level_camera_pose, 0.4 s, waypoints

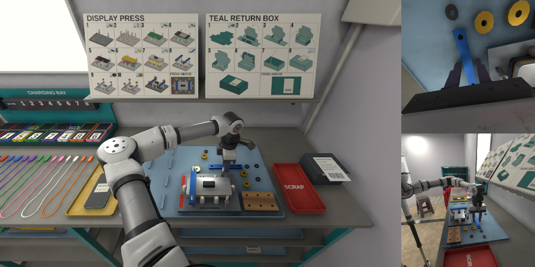R 110 543 467, 0 100 0, 0 0 -100, 34. Base. Head 0 38. Camera 562, 0 62 79, 100 0 0
R527636367500600500500500400034 B500500500 E500500

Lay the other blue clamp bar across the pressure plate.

R527636367500600500500500400012
